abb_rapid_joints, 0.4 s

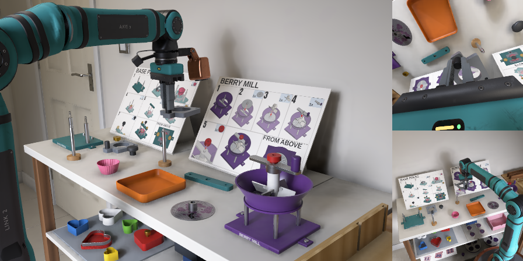R joints -19 -5 95 0 90 22, 576 171 214, 0 -1 -100, 5 100 -1, 17. Camera -79 -794 444, 60 76 -26, 78 -62 -2
MoveAbsJ [-18.6,-5.1,95.4,-0.4,89.7,21.5], vmax, fine, tool0;
g_MoveTo 16.7;

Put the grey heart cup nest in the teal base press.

MoveAbsJ [-33.6,-2.0,91.8,0.2,90.3,40.3], vmax, fine, tool0;
g_MoveTo 0.0;
